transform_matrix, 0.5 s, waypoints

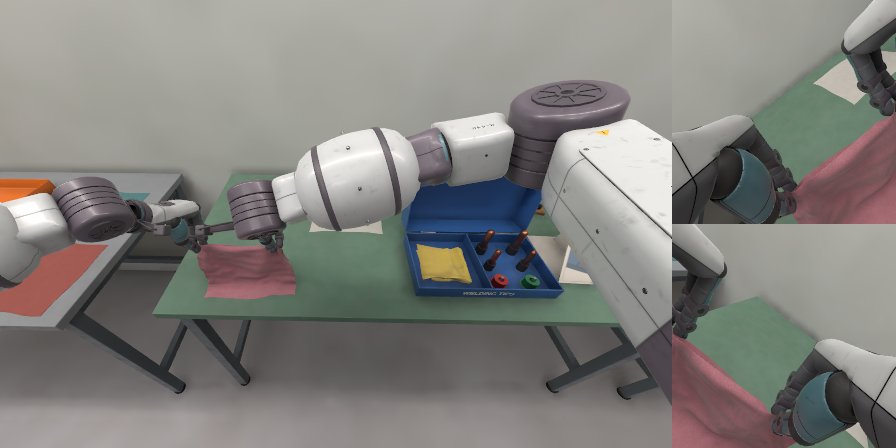R 632 163 158, 4 0 -100, 99 11 4, 0, tips 22 50 154, 31 66 155, 6 61 154. L 635 357 158, 4 0 -100, -99 13 -4, 0, tips 22 -47 154, 32 -63 155, 6 -59 154. Base. Head 0 44. Camera 198 0 647, 72 0 -69, 0 -100 0
right matrix: -0.110 0.993 0.036 0.632 0.994 0.110 0.001 0.163 -0.003 0.036 -0.999 0.158; gripper: 0.000; thumb: 0.022 0.050 0.154; index: 0.031 0.066 0.155; middle: 0.006 0.061 0.154
left matrix: -0.134 -0.990 0.041 0.635 -0.991 0.134 -0.004 0.357 -0.001 -0.041 -0.999 0.158; gripper: 0.000; thumb: 0.022 -0.047 0.154; index: 0.032 -0.063 0.155; middle: 0.006 -0.059 0.154
base: 0.000 0.000 0.000
head: 0.000 0.767

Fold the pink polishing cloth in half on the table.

right matrix: -0.111 0.990 0.084 0.665 0.994 0.111 0.007 0.162 -0.002 0.084 -0.996 0.132; thumb: 0.024 0.076 0.144; index: 0.029 0.048 0.148; middle: 0.007 0.053 0.150
left matrix: -0.133 -0.987 0.090 0.669 -0.991 0.133 -0.006 0.357 -0.006 -0.090 -0.996 0.133; thumb: 0.025 -0.077 0.141; index: 0.028 -0.042 0.145; middle: 0.007 -0.050 0.149
